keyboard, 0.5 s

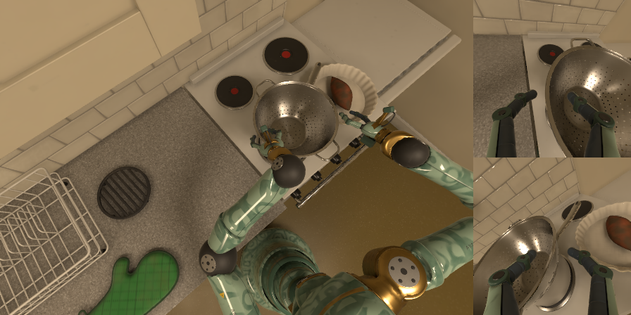R 289 544 296, -51 37 77, 84 42 35, 34, tips 0 -22 96, 0 22 97. L 56 540 238, -21 64 74, 92 -14 38, 33, tips 0 22 97, 0 -22 97. Camera 761, -2 95 31, 100 2 0

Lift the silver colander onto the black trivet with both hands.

R> a20 f28 w14 L> a7 f31 w22 l1
